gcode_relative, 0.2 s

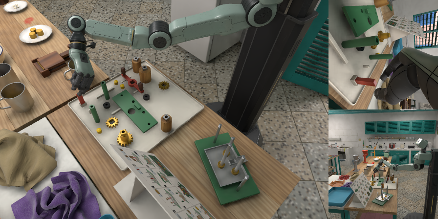R 802 -270 108, 64 8 -77, -12 99 0, 13, tips 20 34 149, 21 78 150, 8 53 89, -13 48 80. Base. Camera 885 490 823, -36 -50 -79, -81 58 0

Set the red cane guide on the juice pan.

G91 G1 X-0.1 Y1.4 Z-10.4 A0.2 B-0.5 C-1.4 S12.6
